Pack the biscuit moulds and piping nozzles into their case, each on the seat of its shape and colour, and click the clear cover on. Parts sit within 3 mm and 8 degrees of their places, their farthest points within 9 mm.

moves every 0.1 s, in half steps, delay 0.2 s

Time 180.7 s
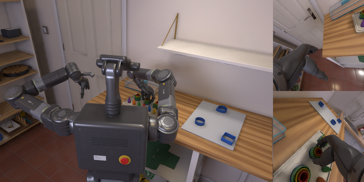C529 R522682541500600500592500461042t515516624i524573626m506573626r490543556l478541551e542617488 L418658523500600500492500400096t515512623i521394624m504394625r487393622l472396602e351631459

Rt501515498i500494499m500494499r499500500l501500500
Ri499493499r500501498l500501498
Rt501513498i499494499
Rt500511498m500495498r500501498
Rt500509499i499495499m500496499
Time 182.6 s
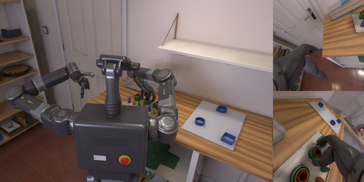C529 R522679541500600500592500461061t515508625i524584626m506584626r490541559l478540553e543616488 L418658523500600500492500400096t515512623i521394624m504394625r487393622l472396602e351631459

R549466465500490500500t500499500r500501503
R575484450500486500500r500500502l500500502e582450459
R597494435500482500500r500500502e600448446
R612500423500478500500e617460432
R619504418500474500500r500500501l501500501e626478420
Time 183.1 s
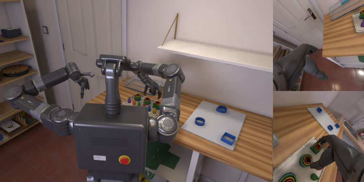C529 R531669535500600500595500468084t515497625i524597626m506597626r490541564l478539558e554605482 L418658523500600500492500400096t515512623i521394624m504394625r487393622l472396602e351631459

R620502417500472500500
R619502418497472500500
R620500417497472500500
R622502418499474498500
R620504417500474500500
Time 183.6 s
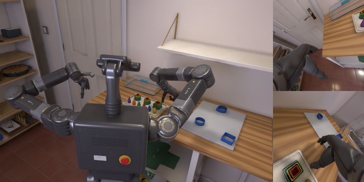C529 R561670515500600500599500490084t515497625i524597626m506597626r490540566l479539559e585600461 L418658523500600500492500400096t515512623i521394624m504394625r487393622l472396602e351631459

R619508418500476500500
R605516426500480500500e574608374
R588522437499484498500e555618389
R567522453499490498500
R545518467499494498500
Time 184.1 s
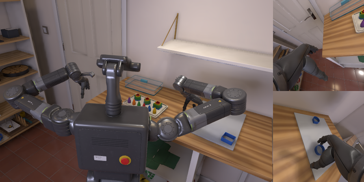C529 R588671496499600500599501511084t515497625i524597626m506597626r490540566l479539560e611617427 L418658523500600500492500400096t515512623i521394624m504394625r487393622l472396602e351631459

R523510484
hold
hold
hold
hold
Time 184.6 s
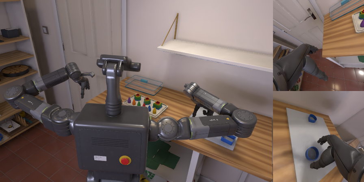C529 R602676487500600500598500518084t515497625i524597626m506597626r490540566l479539560e615631414 L418658523500600500492500400096t515512623i521394624m504394625r487393622l472396602e351631459

hold
R496498501
hold
hold
hold
hold
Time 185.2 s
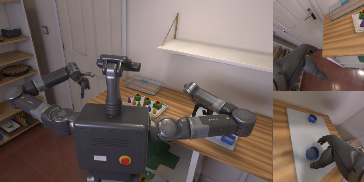C529 R601676488500600500598500518084t515497625i524597626m506597626r490540566l479539560e615630414 L418658523500600500492500400096t515512623i521394624m504394625r487393622l472396602e351631459

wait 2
R500516500t500504500i500495500m500495500
R501532502t500510500i500489500m500490500
R500538500t500511500i500489500m500489500
R498532501t500510500i500489500m500489500
R500522500t500508500i500496500m500495500
R500512500t500502500i500496500m500495500
R499504498t500498500i499500500m500499500
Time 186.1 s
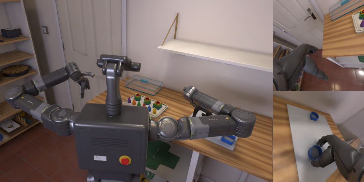C529 R601682488500600500598500518064t515507625i524586626m506586626r490540566l479539560e615631414 L419658523500600500492500400096t515512623i521394624m504394625r487393622l472396602e351631459

Rt500503500i499497500m500496499l500500499
Rt500510499i499495499m500495498r500500497l500500497
Rt501514498i500493499m500493498
Rt501513499r500500497
Rt501515498i500492499m500491499r500500497l501501498
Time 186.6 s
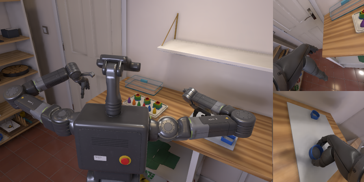C529 R601685488500600500598500518055t515511625i523581625m506581625r490540565l479539558e615632414 L418658523500600500492500400096t515512623i521394624m504394625r487393622l472396602e351631459

Rl501501498
Rt500513499r500500497l501501498
Rt500512499i499493500m500493499r500500497l500500498
Rt500509499i499495500m500495499l500500498
Rt500508499i499496500r500501497l500500498
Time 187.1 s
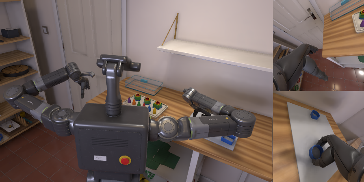C529 R601685488500600500598500518052t516512624i524579625m506579625r490540561l479540555e615632414 L418658523500600500492500400096t515512623i521394624m504394625r487393622l472396602e351631459

R500488500t500505500i500497500m500497500r500501499l500501499
R500468500i500498500r499502500
R498446501l500500501
R494430502t500508500i499497500
R485432509t500510499i499496499m500495499
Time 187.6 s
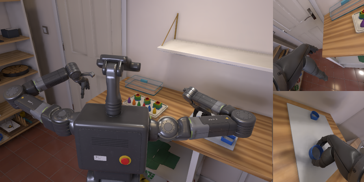C529 R601682488500600500598500518054t515511624i524579625m506579626r490541558l479541552e615632414 L419658523500600500492500400096t515512623i521394624m504394625r487393622l472396602e351631459

R470448520t500511499i499495499r500501499l500501499
R449470535r500501498l500501498
R425486550t501510499i500495500
R408496564t501509499
R394498575i500496500r500500499
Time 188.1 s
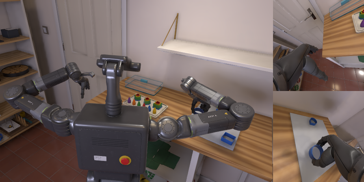C529 R597669491500600500598500518053t515511624i523579625m506580626r490543558l478541553e613624421 L419658523500600500492500400096t515512623i521394624m504394625r487393622l472396602e351631459

R385500577t500507500m500496499
R383498578t500506500i499497500r500500501l501500501
R383498578m500497499l501499501e412460611
R386498575t500507500r500499502l501499502e400458600
R386498575t500510499i500496499m500496499l500500501e394468592
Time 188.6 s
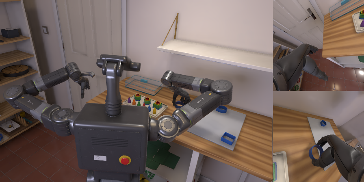C529 R572668508500600499598500518053t515511624i524579625m506579625r490543556l478542551e599611451 L418658523500600500492500400096t515512623i521394624m504394625r487393622l472396602e351631459

R385498577t500511499i500495499m500495499r500500499l500500499e392488586
R386498575t501512499m500494499e390500577
R388498574t501511499r500501498l500501499e384508569
R388496577t500510499m500495499l500501499e377516563
R388498577t500509499e374524552
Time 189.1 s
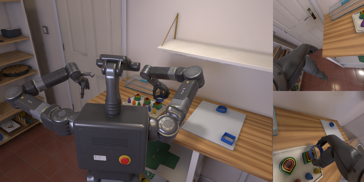C529 R539669530500600499598500518053t515511624i524579625m506579625r490542557l478541552e572605474 L418658523500600500492500400096t515512623i521394624m504394625r487393622l472396602e351630459

R396500571t500508500i499496500e372526541
R407500562m500496500e378534532
R428504548t500507500i499497500r500500501l501499501e406544522
R455514533t500509500e438546515 Le499498498
R481516518i500496500m500496499e466534509
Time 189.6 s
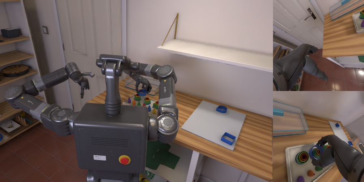C529 R511669549500600499598500518053t515511624i523579625m506579625r490543556l478542551e539611487 L418658523500600500492500400096t515512623i521394624m504394625r487393622l472396602e351631459

Re488520504
hold
hold
Rt501509499m500495499r500500499
Rl500501499
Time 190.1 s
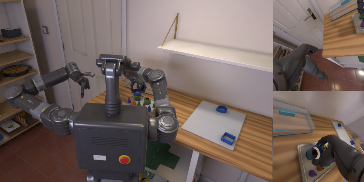C529 R505672554500600499598500518053t515511625i524579626m506579625r490543557l479541552e531618489 L418658523500600500492500400096t515512623i521394624m504394625r487393622l472396602e351630459

hold
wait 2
R502498496t500507499m500496499l500499501
R504498495r500500501
Rt500507500i499497500
Rl501500501
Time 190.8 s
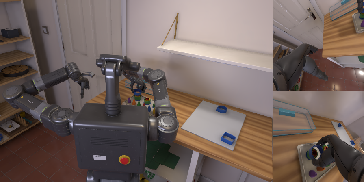C529 R505672554500600500598500518053t516511624i524579626m506579625r490543556l478542551e531618489 L418658523500600500492500400096t515512623i521394624m504394625r487393622l472396602e351630458

Rt500507500m500497500
Rt500509499i500496499
Rt500510499i500495499m500495499
Rr500500499l500500499
Rt500509500i499496500
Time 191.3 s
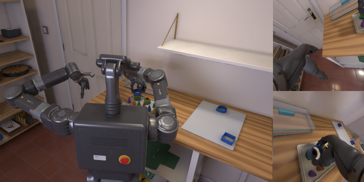C529 R505672554500600500598500518053t516511624i523579626m506580626r490543558l479541552e531618489 L418658523500600500492500400096t515512623i521394624m504394625r487393622l472396602e351630458

Rt500508500m500496499
hold
hold
R503516498t500509499
R506536498t500510499e503534510
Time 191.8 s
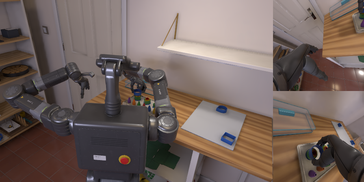C529 R505672554500600500598500518053t515511625i523579626m506579625r490543557l478541552e531618489 L418658523500600500492500400096t515512623i521394624m504394625r487393622l472396602e351630458

R506548498499500498500e506548508
R504544499t500509499
R502532499
R500520497t500508499
R502510496t500507500
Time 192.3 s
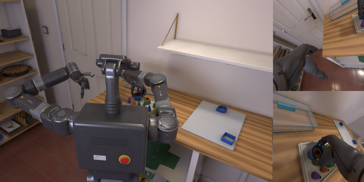C529 R506680554501600499598500518053t515511624i523580626m506580625r490543557l478541551e532625491 L418658523500600500492500400096t515512623i521394624m504394625r487393622l472396602e351629458

R502504496l500500501
Rr500500501
Rt500508499
Rt500511499i500495499m500495499r499500500l501500500
Rt500512499i500494499m500494499r499500499l500500499
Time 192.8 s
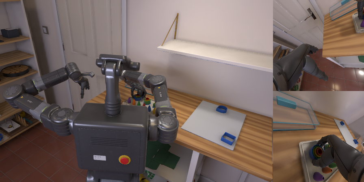C529 R506683554501600499598500518053t515511624i523580626m506580625r490543557l478541552e533627491 L418658523500600500492500400096t515512623i521394624m504394625r487393622l472396602e351630458

hold
Rt501511500i499495500r500501499l500501499
Rt501510500m501495499r500501499
Rt501509500
Rt501510499
